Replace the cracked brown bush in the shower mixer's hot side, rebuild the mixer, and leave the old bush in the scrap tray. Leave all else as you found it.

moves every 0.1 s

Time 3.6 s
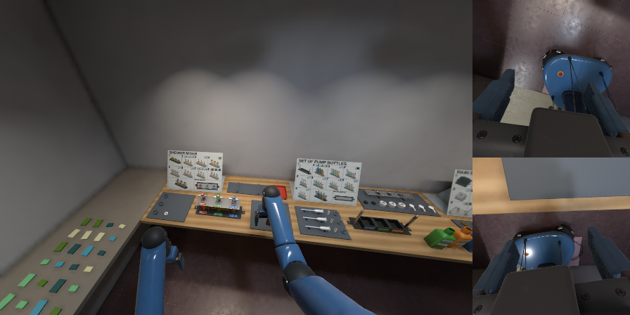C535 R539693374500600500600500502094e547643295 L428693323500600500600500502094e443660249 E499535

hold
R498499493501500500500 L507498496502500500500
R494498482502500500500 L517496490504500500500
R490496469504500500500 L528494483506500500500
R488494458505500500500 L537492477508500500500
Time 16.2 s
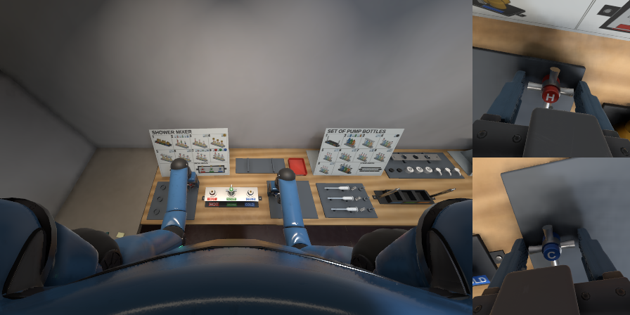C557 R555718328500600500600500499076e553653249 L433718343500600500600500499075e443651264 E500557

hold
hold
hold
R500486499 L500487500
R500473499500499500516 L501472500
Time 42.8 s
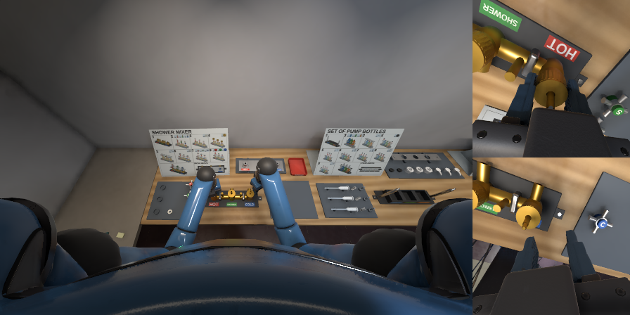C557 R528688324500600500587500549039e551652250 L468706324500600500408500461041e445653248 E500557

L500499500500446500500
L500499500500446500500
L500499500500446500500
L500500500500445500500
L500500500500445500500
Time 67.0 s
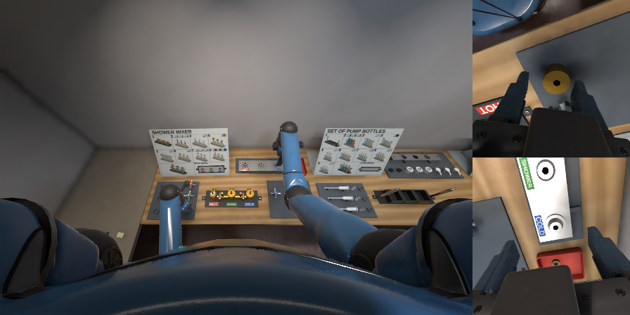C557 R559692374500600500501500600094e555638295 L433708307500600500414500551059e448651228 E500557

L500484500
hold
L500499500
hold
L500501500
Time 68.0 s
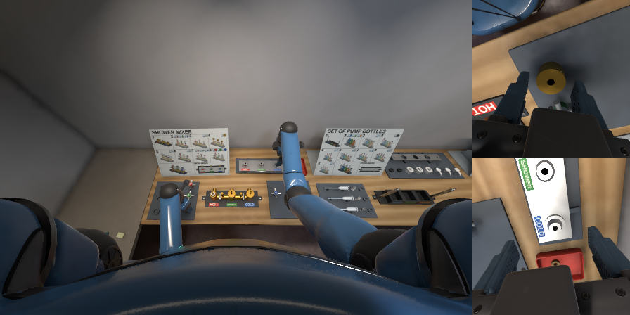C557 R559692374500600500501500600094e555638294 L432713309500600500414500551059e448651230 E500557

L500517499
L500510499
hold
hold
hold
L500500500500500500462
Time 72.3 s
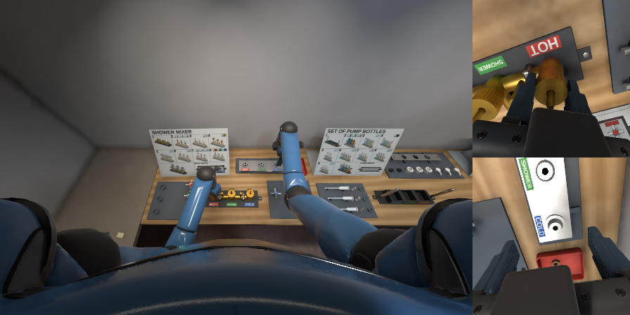C557 R559692374500600500501500600094e555638295 L468705325500600500416500555040e445653248 E500557

L500500500500546500500
L500500500500553500500
L500500500500554500500
L500500500500554500500
L500500500500555500500
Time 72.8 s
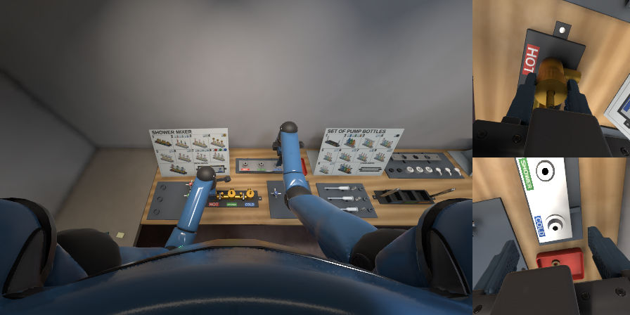C557 R559692374500600500501500600094e555638294 L468705324500600500503500600040e445653248 E500557

L500500500500555500500
L500500500500554500500
L500500500500554500500
L500500500500554500500
L500500500500554500500
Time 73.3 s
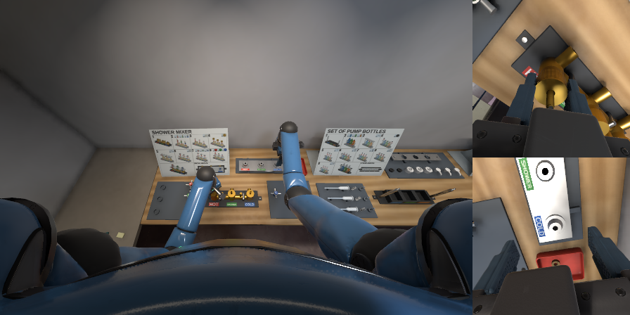C557 R559692374500600500501500600094e555638294 L468705324500600500587500549040e445653248 E500557

L500500500500555500500
L500500500500555500500
L500500500500554500500
L500500500500554500500
L500500500500555500500
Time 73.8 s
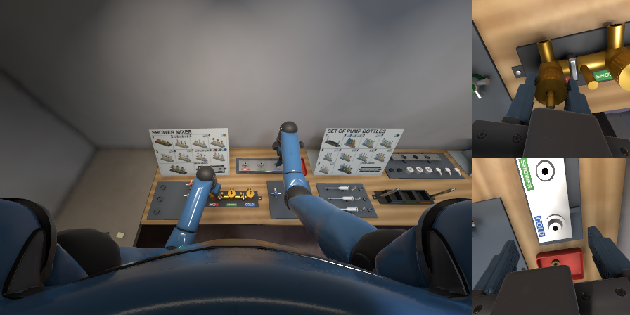C557 R559692374500600500501500600094e555638294 L468705324500600500591500459040e445653248 E500557

L500500500500555500500
L500500500500554500500
L500499500500554500500
L500499500500555500500
L500499500500555500500
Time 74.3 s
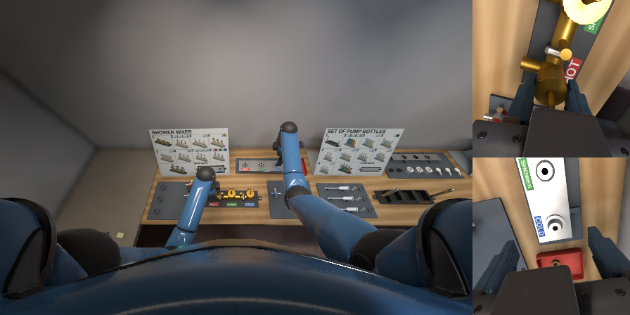C557 R559692374500600500501500600094e555638294 L468705324500600500511500401040e445653248 E500557

L500499500500554500500
L500499500500554500500
L500499500500554500500
L500499500500554500500
L500499500500555500500
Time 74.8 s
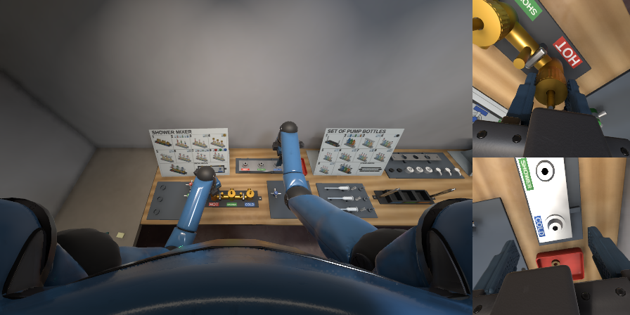C557 R559692374500600500501500600094e555638294 L468705324500600500415500448040e445653248 E500557

L500499500500555500500
L500499500500551500512
L500499500500531500500
L500499500500511500500
hold
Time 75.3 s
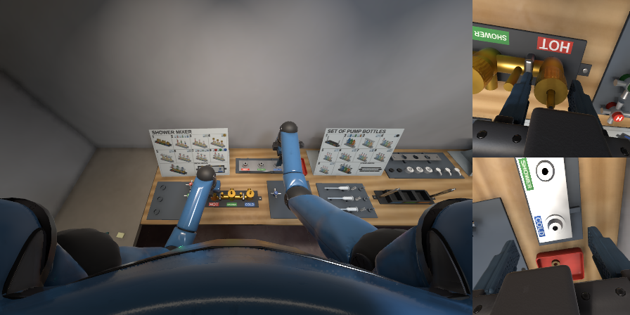C557 R559692374500600500501500600094e555638294 L468705325500600500400500505052e445653248 E500557

hold
hold
L500500499500496500500
L500500499500477500500
L500500500500457500500
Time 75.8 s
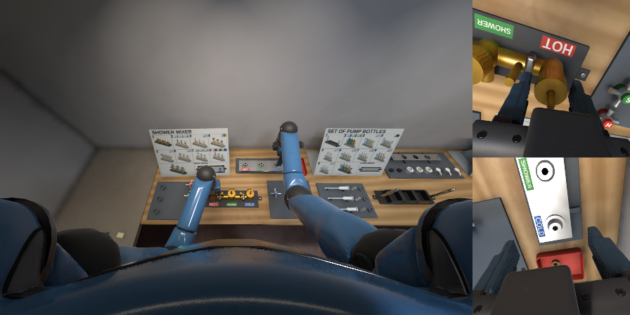C557 R559692374500600500501500600094e555638294 L468705324500600500402500481052e445653248 E500557

L500500500500447500500
L500500500500446500500
L500500500500446500500
L500500500500445500500
L500499499500445500500
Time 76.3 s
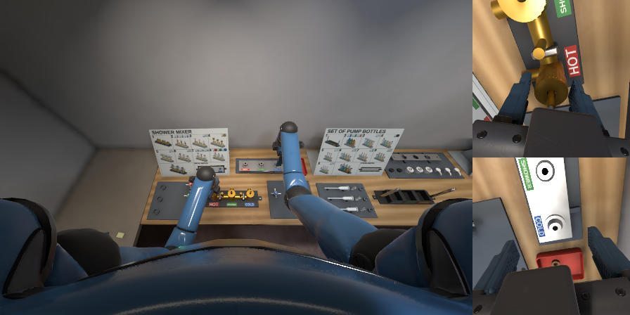C557 R559692374500600500501500600094e555638294 L468705324500600500467500406052e445653248 E500557

L500499499500446500500
L500500500500446500500
L500500500500446500500
L500500500500446500500
L500500500500446500500
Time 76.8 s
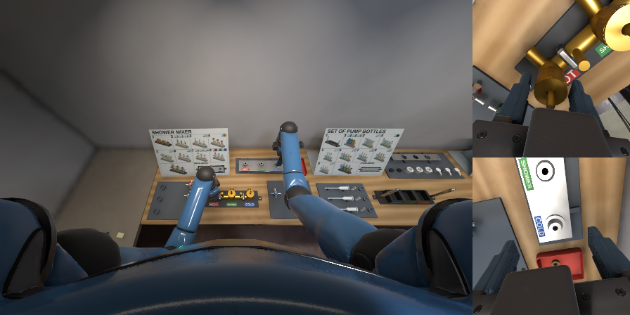C557 R559692374500600500501500600094e555638294 L468705324500600500564500423052e445653248 E500557

L500500500499446500500
L500499500499446500500
L500499500500445500500
L500500500500445500500
L500500499500446500500
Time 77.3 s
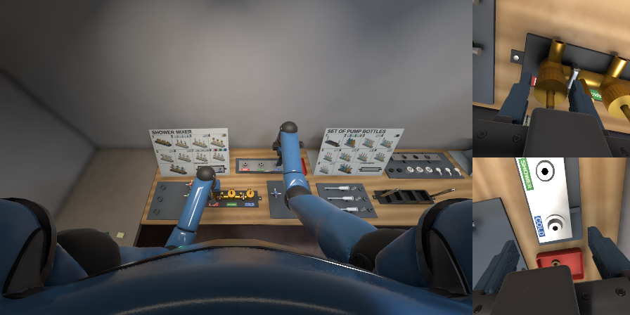C557 R559692374500600500501500600094e555638294 L468705324500600500599500516052e445653248 E500557

L500500500500446500500
L500500500500446500500
L500499500500446500500
L500499500500446500500
L500500500500446500500
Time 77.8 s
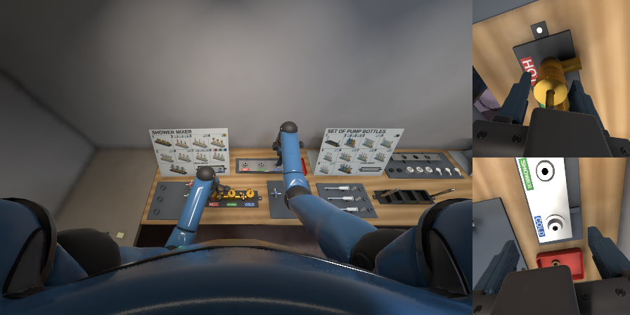C557 R559692374500600500501500600094e555638294 L468705324500600500538500593052e445653248 E500557

L500500500500445500500
L500500499500445500500
L500500499500446500500
L500500500500446500500
L500499500500446500500
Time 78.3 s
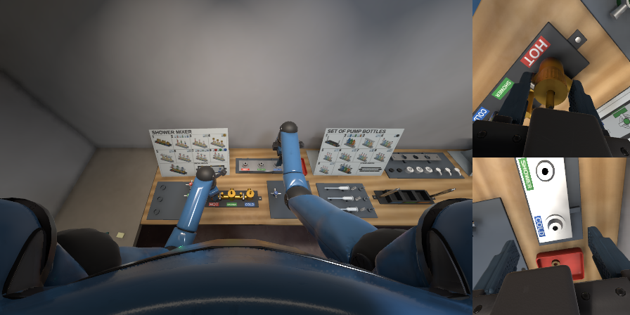C557 R559692374500600500501500600094e555638294 L468705324500600500439500580052e445653248 E500557

L500499500500449501500
L500500500500468501500
hold
hold
L500499500500500500468
hold
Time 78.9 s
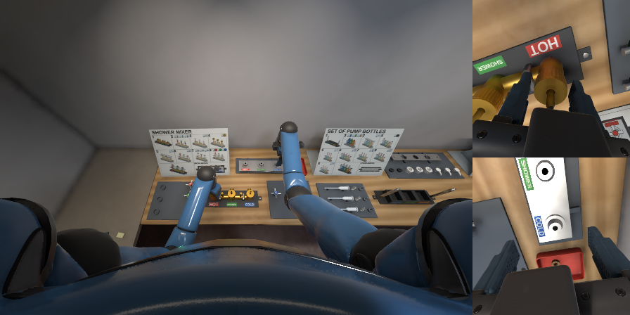C557 R559692374500600500501500600094e555638294 L468705325500600500414500551052e445653248 E500557

hold
hold
hold
hold
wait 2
L500500500500523500500
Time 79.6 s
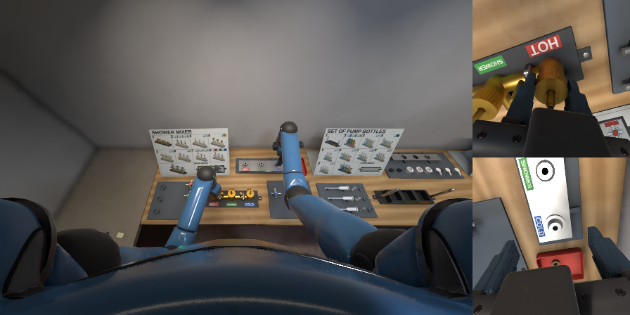C557 R559692374500600500501500600094e555638294 L468705325500600500416500554041e445653248 E500557

L500500500500546500500
L500500500500554500500
L500500500500554500500
L500500500500555499500
L500500500500555499500
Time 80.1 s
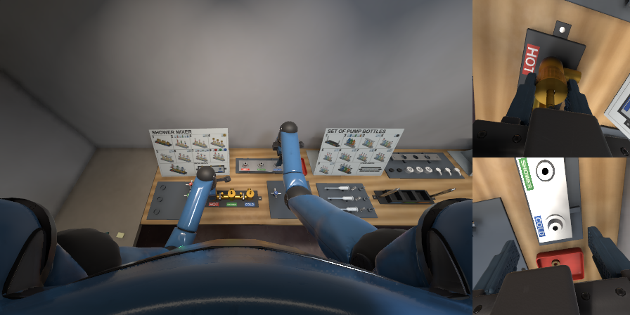C557 R559692374500600500501500600094e555638295 L468705324500600500503500600041e445653248 E500557

L500500500500554500500
L500500500500554500500
L500500500500555500500
L500500500500555500500
L500500500500554500500
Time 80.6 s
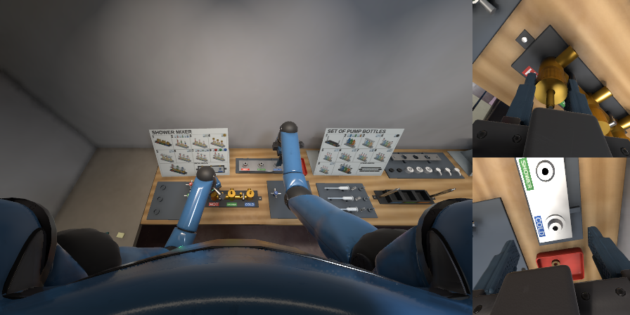C557 R559692374500600500501500600094e555638295 L468705324500600500587500549041e445653248 E500557

L500500500500554500500
L500500500500555500500
L500500500500554500500
L500500500500554500500
L500499500500555500500
